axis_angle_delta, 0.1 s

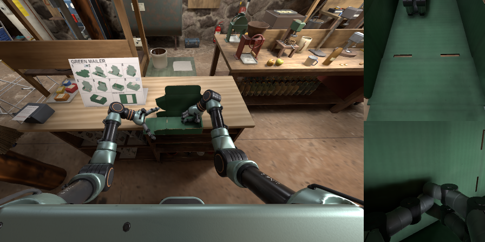R 582 -18 873, -1 56 -83, -3 83 56, 0, tips 0 1 141, 12 7 146, -12 6 145. L 556 145 887, 7 -82 -57, -100 -2 -9, 126, tips 0 102 126, 12 -102 129, -12 -102 129. Base. Head 0 53. Camera 122 0 1485, 60 0 -80, 0 -100 0

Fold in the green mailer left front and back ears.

right position: -0.1 0.1 -1.5; rotation: -0.88 0.45 -0.18 1.0; thumb: 0.0 -0.3 0.2; index: 0.0 -0.6 -0.1; middle: 0.0 -0.3 -0.1
left position: 0.4 0.2 -0.2; rotation: -0.24 0.97 0.01 0.1; thumb: 0.0 0.1 -0.1; index: 0.0 -0.1 -0.1; middle: 0.0 0.0 0.0
base: 0.0 0.0 0.0
